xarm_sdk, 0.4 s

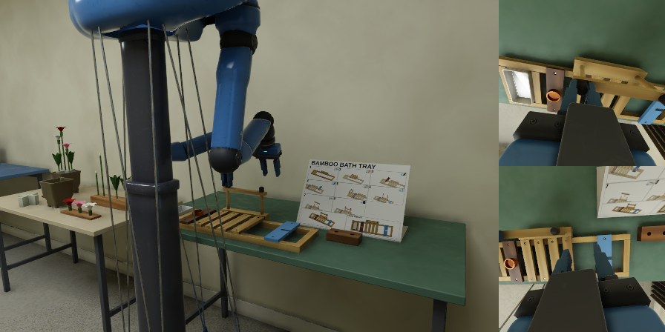R 346 -178 1044, 34 4 -94, 14 -99 0, 44. L 390 79 962, 0 0 -100, 3 -100 0, 21. Base. Camera -854 -849 1306, 83 54 -17, 54 -84 -2
right.set_servo_cartesian([345.6, -178.5, 1043.9, 179.8, -20.1, 7.9])
right.set_gripper_position(395)
left.set_servo_cartesian([389.7, 79.1, 961.6, -180.0, -0.2, 1.5])
left.set_gripper_position(187)
base.move(0.0, 0.0, 0.0)

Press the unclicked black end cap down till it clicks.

right.set_servo_cartesian([345.6, -178.6, 1043.8, 179.8, -20.1, 7.9])
left.set_servo_cartesian([389.7, 79.1, 959.2, -180.0, -0.2, 1.5])
left.set_gripper_position(549)
base.move(0.1, 0.0, 0.0)
